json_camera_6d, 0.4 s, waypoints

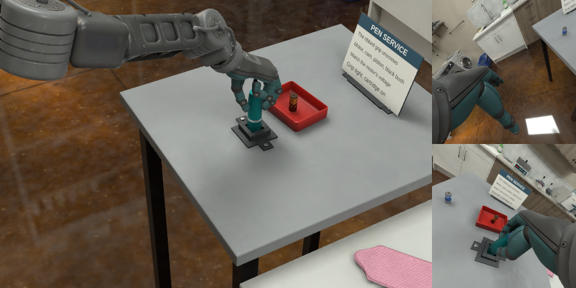R 77 -80 1364, 4 75 66, 94 -25 22, 21, tips 14 29 124, 24 65 126, 6 64 125, -10 43 56. L -325 -335 1571, 1 75 66, -71 47 -53, 96, tips 15 12 123, 21 -106 124, 4 -106 125, -13 -107 122. Camera 916, -1 -75 -66
{"right": {"position": [0.077, -0.080, 1.364], "rotation": [-0.325, -0.616, 0.718, 0.945, -0.246, 0.217], "gripper": 0.021, "thumb": [0.014, 0.029, 0.124], "index": [0.024, 0.065, 0.126], "middle": [0.006, 0.064, 0.125], "ring": [-0.010, 0.043, 0.056]}, "left": {"position": [-0.325, -0.335, 1.571], "rotation": [0.703, 0.464, -0.539, -0.711, 0.466, -0.526], "gripper": 0.096, "thumb": [0.015, 0.012, 0.123], "index": [0.021, -0.106, 0.124], "middle": [0.004, -0.106, 0.125], "ring": [-0.013, -0.107, 0.122]}}

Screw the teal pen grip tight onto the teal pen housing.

{"right": {"position": [0.077, -0.081, 1.366], "rotation": [0.441, -0.590, 0.676, 0.897, 0.258, -0.360], "gripper": 0.006, "thumb": [0.017, 0.039, 0.122], "index": [0.022, 0.057, 0.124], "middle": [0.006, 0.060, 0.124], "ring": [-0.010, 0.043, 0.056]}, "left": {"position": [-0.325, -0.335, 1.572], "rotation": [0.703, 0.464, -0.539, -0.711, 0.467, -0.526], "gripper": 0.096, "thumb": [0.015, 0.012, 0.123], "index": [0.021, -0.106, 0.124], "middle": [0.004, -0.106, 0.125], "ring": [-0.013, -0.107, 0.122]}}
